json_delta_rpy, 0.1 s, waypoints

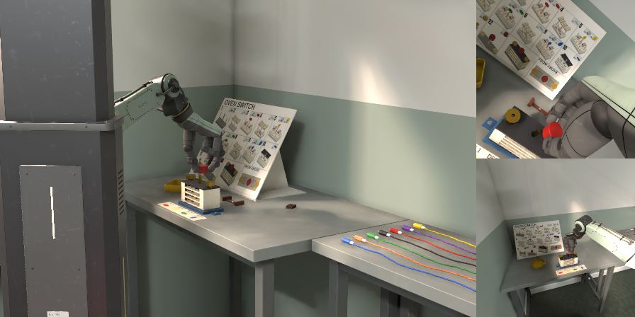R 435 -235 127, 0 -1 -100, 59 -81 1, 20, tips 20 37 148, 31 74 150, 8 77 150, -13 51 67. Base. Camera -1643 -488 545, 98 7 -19, 7 -100 0

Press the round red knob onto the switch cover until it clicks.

{"arm": {"position": {"x": 12.2, "y": 9.5, "z": -3.2}, "rotation": {"roll": -2.0, "pitch": 0.4, "yaw": 0.0}, "grip": 0.04, "thumb": {"thumb_x": 2.0, "thumb_y": 25.0, "thumb_z": -8.0}, "index": {"index_x": -2.2, "index_y": -11.8, "index_z": -4.0}, "middle": {"middle_x": -0.8, "middle_y": -11.9, "middle_z": -5.0}, "ring": {"ring_x": 0.0, "ring_y": -0.8, "ring_z": 0.5}}, "base": {"forward": -0.1, "left": 0.0, "turn_left": 0.0}}
